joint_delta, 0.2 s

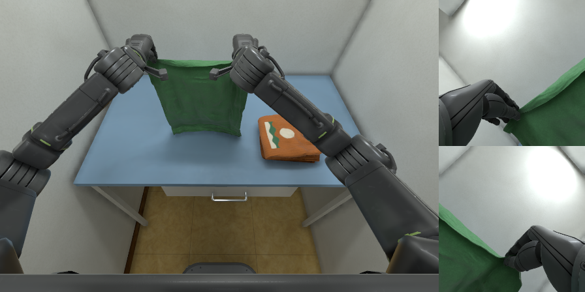R joints 57 19 -52 99 -3 -73 55, 664 -51 1186, 61 0 -79, 79 0 61, 0, tips 12 33 105, 14 43 105, 4 40 106, -10 38 102, -23 40 92. L joints 53 40 -46 106 9 -62 53, 666 192 1185, 62 1 -79, -79 0 -62, 0, tips 12 -33 106, 17 -45 106, 4 -44 108, -10 -38 102, -24 -40 92. Torso joints 839. Base. Head 0 54. Camera 128 1 1498, 58 0 -82, 0 -100 0

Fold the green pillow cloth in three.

R471518493566484463512500t502517494i502488495m500494497r500500500l500500500 L462528507566484476522501t503477492i500514495m500510495r500500500l500500500 B500500500
